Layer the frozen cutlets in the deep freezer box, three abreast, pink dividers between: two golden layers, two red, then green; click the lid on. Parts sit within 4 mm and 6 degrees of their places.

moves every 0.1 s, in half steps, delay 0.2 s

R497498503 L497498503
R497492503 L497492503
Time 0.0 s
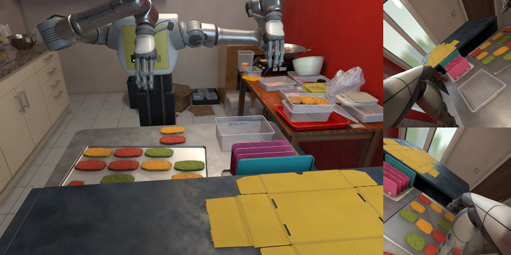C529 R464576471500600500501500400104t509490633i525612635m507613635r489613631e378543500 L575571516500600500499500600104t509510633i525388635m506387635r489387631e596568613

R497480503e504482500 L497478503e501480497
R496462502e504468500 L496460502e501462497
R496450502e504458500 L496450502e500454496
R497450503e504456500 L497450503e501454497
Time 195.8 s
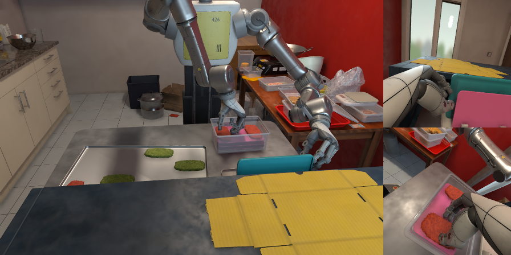C529 R534635490466594496593534511039t514523634i526579635m507579636r489543572e482504493 L589625419440564453462528588015t516465634i525434636m507434635r489456571e634609550

hold
R513482505501500497500t499497500i500503500m500503499e501500502
R528466507501500493500t499493500i500506500m500506500e495494503
R527460510503500483500t498491500i500509500m500509500e465506490
R522462505502500471500t498490500i500510500m500510500e421528473
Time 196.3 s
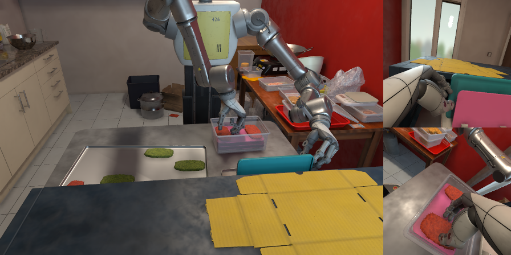C529 R536634490467594496594533511040t514523634i526579635m507579635r489543572e482504493 L589625419440564453462528588015t516465634i525434636m507434635r489456571e634609550

R514466502505500463500e390552463
R504470498507496462500e383566466
R484476490505486469500e394560476
R461484483503474479500e408546487
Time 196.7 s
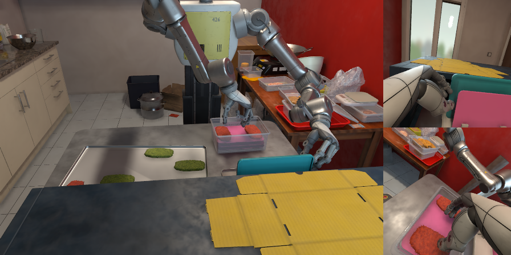C529 R542627491484599498598516512063t512511634i526591635m507591635r489543572e467507489 L589625419440564453462528588015t516465634i525434636m507434635r489456571e634609550

R434496477503464492500e429530495
R427498472503460497500
R427498470502460499500
R425500471503460501500
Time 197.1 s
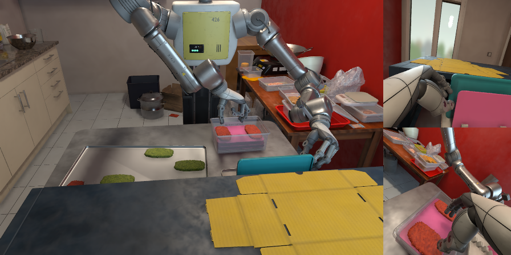C529 R538623488500600499597500524065t512510634i526592635m507592635r489543572e448516486 L589625419440564453462528588015t516465634i525434636m507434635r489456571e635609550

R426500473503460501500
R427500472501458502500
R427500472501458502500
R427498472501458502500e486520498
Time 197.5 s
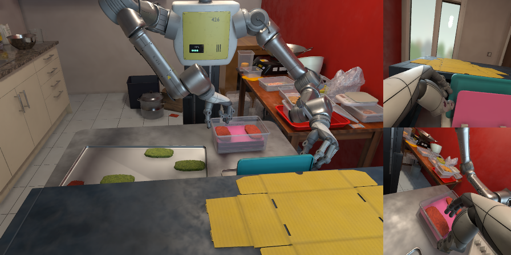C529 R522623481501600500584499554065t512510634i526592635m507592635r489543572e440517487 L589625419440564453462528588015t516465634i525434636m507434635r489456571e635609550

R429498471501460502500e477532497
R428502469501460502500e477538497
R428504469501460502500e489532496
R429504466501460502500e500524496
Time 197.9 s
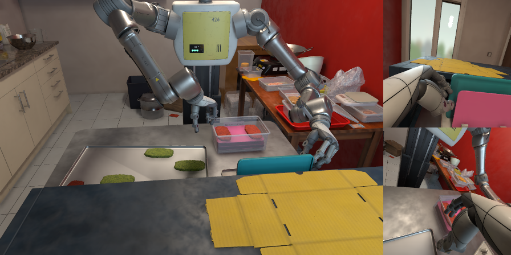C529 R510623476501600501567499574065t512510634i526592635m507592635r489543572e436520487 L589625419440564453462528588015t516465634i525434636m507434635r489456571e635609550

R431504466499458503500e502526495
R433506465499458503500e502532495
R432506463501460502500e506530495
R432506463501460502500e512530492
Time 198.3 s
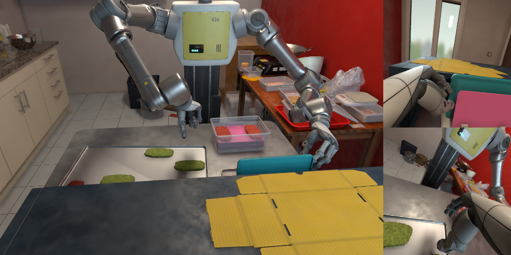C529 R494624468501600501541499591065t512510634i526592635m507592635r489543572e433525487 L589625419440564453462528588015t516465634i525434636m507434635r489456571e635609550

R432506463499458503500e516522492
R435506464499458503500e513526494
R435508464501460502500e509532496
R434508462501460502500e513532494
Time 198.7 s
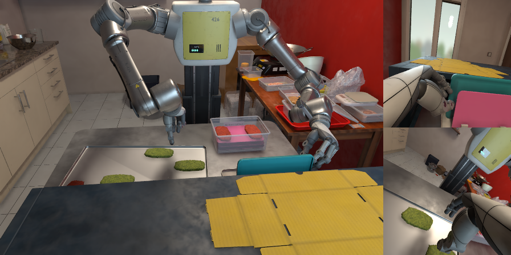C529 R480625460500600501513499599065t512510634i526592635m507592635r489543572e433530486 L589625419440564453462528588015t516465634i525434636m507434635r489456571e635608550

R434506462499460503500
R432508463499458503500
R433506465498458501500
R433506465498458501500
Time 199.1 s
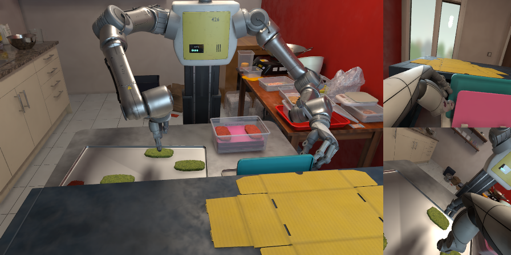C529 R467627451500600502484498599065t512510634i526592635m507592635r489543572e434534485 L589625419440565453462528588015t516465634i525434636m507434635r489456571e635609550

R435506464499460503500
R434506462499460503500
R434506462499458503500
R432506463499458503500
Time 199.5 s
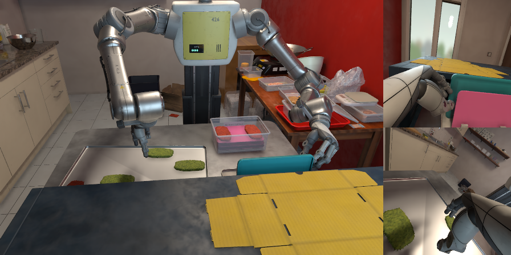C529 R454629444500600501456499590065t512510634i526592635m507592635r489543572e435536485 L589625419440564453462528588015t516465634i525434636m507434635r489456571e635609550

R435506464498458501500e496518500
R435506464498460501500e492518502
R433506465498460501500e489520501
R432504463499458503500e488520503 Le496498491
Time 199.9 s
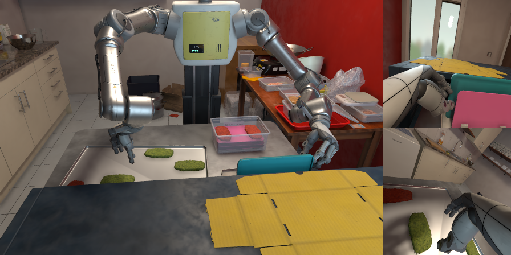C529 R440630435499600501432499573065t512510634i526592635m507592635r489543572e434537485 L589625419440564453462528588015t516465634i525434636m507434635r489456571e635609550

R432504463499458503500
R435506464498460501500
R435506464498460501500
R433506465498458501500
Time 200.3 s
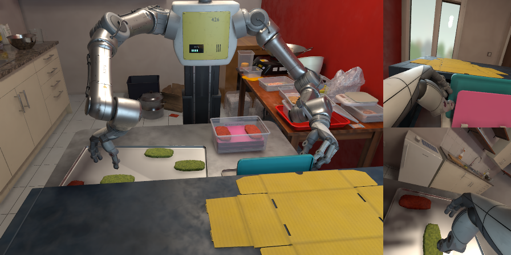C529 R427632427499600501414498551065t512510634i526592635m507592635r489543572e430539486 L589625419440565453462528588015t516465634i525434636m507434635r489456571e635609550

R432504463498458501500
R435504464498460501500
R438506467498462501500
R445510471498466501500
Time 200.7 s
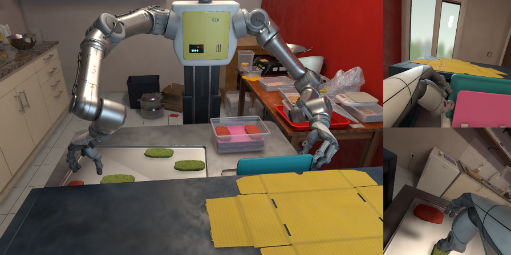C529 R414633419499600501403499524065t512510634i526592635m507592635r489543572e426540488 L589625419440564453462528588015t516465634i525434636m507434635r489456571e635609550

R460520481498476501500
R477528489498486501500
R489526496
R496514500
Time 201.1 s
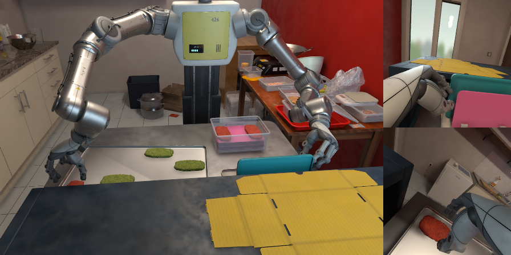C529 R403636413499600501400499501065t512510634i526592635m507592635r489543572e422543489 L589625419440565453462528588015t516465634i525434636m507434635r489456571e635609550

R502506504498498501500
hold
R500496504
hold
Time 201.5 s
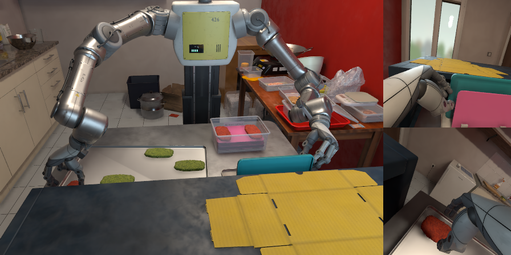C529 R401640412499600500400499498065t512510634i526592635m507592635r489543572e422547489 L589625419440565453462528588015t516465634i525434636m507434635r489456571e635609550

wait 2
R502498504
hold
R502496504
R502496504
hold
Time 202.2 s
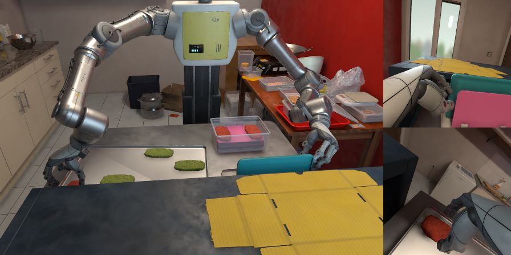C529 R402640412498600500400498498065t512510634i526592635m507592635r489543572e422546489 L589625419440565453462528588015t516465634i525434636m507434635r489456571e635609550

hold
R500478504
R500456504
R499432503
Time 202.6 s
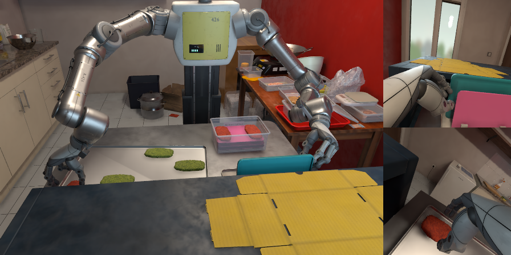C529 R402640412498600500400498498065t512510634i526592635m507592635r489543572e422546489 L589625419440565453462528588015t516465634i525434636m507434635r489456571e635609550

R500420504
R500408504
R499404503
R499412503
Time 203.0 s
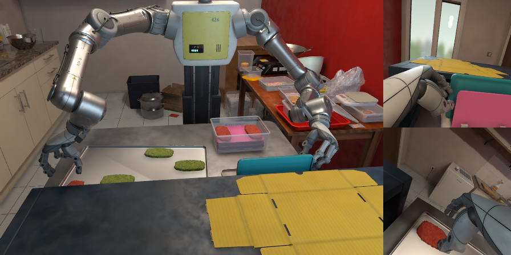C529 R402626412498600500400498498065t512510634i526592635m507592635r489543572e419537490 L589625419440564453462528588015t516465634i525434636m507434635r489456571e635609550

R501428502
R499446503
R499464503
R500480504
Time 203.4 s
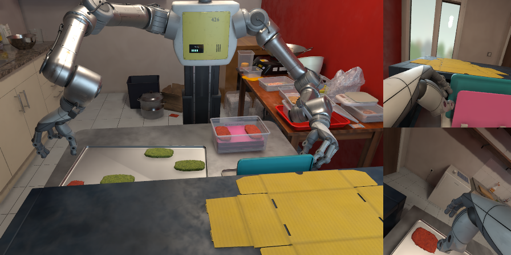C529 R402609412498600500400498498065t512510634i526592635m507592635r489543572e417525493 L589625419440564453462528588015t516465634i525434636m507434635r489456571e635609550

hold
hold
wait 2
R500494504e502514495
R500492504501500502500e501514497
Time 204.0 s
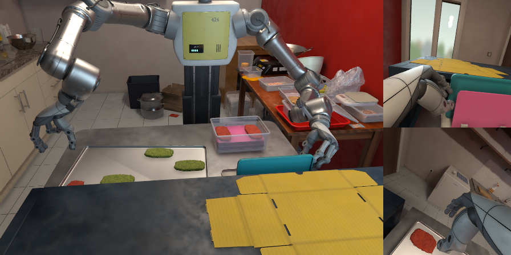C529 R402606412498600500400498498065t512510634i526592635m507592635r489543572e416522493 L589625419440565453462528588015t516465634i525434636m507434635r489456571e635609550

hold
hold
hold
hold
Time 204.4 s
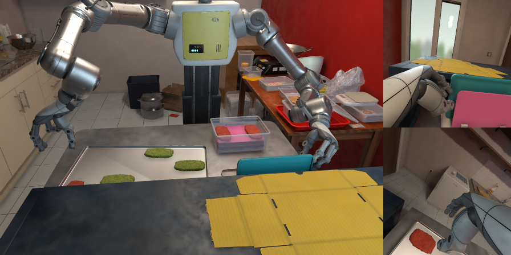C529 R401605412498600500400498498065t512510634i526592635m507592635r489543572e415523494 L589625419440564453462529588015t516465634i525434636m507434635r489456571e635609550

R500516504
R500538504
R499560503
R499574503
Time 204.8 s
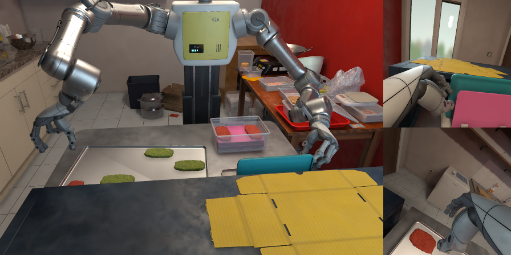C529 R401606412498600500400498498065t512510634i526592635m507592635r489543572e415523493 L589625419440564453462528588015t516465634i525434636m507434635r489456571e635609550

R499584503497502499500
R501588502
R499580503
R502566504
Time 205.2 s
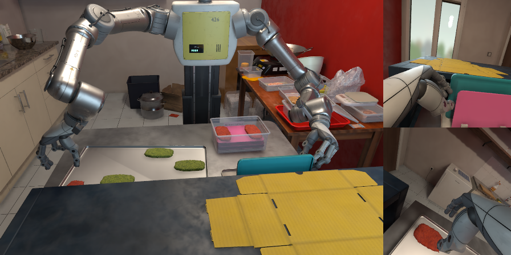C529 R401624412498600500400498499065t512510634i526592635m507592635r489543572e417533491 L589625419440565453462528588015t516465634i525434636m507434635r489456571e635609550

R502548504
R502534504
R500520504
R499508503
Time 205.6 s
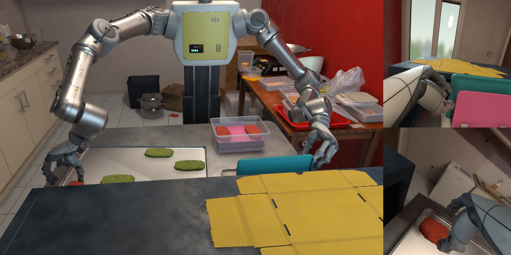C529 R401637412498600500400498499065t512510634i526592635m507592635r489543572e420544490 L589625419440565453462528588015t516465634i525434636m507434635r489456571e635609550

hold
R500498504
hold
hold
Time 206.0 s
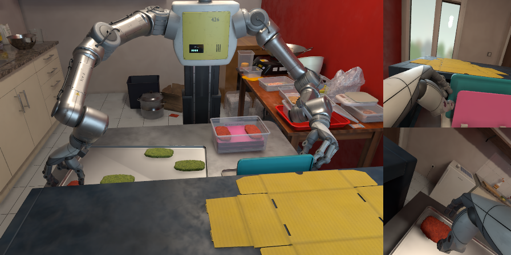C529 R401639412498600500400498499065t512510634i526592635m507592635r489543572e421547489 L589625419440565453462528588015t516465634i525434636m507434635r489456571e635609550

R503512505t500502500i500498500m500498500
R505526506501498502500
R505534506
R504532505
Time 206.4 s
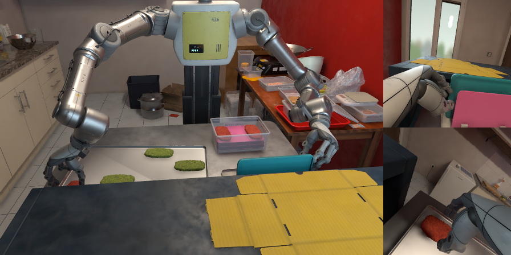C529 R402641412498600500400498499063t512511634i526591635m507591635r489543572e421547489 L589625419440565453462528588015t516465634i525434636m507434635r489456571e635609550

R502528504
R500522504
R502510504
hold
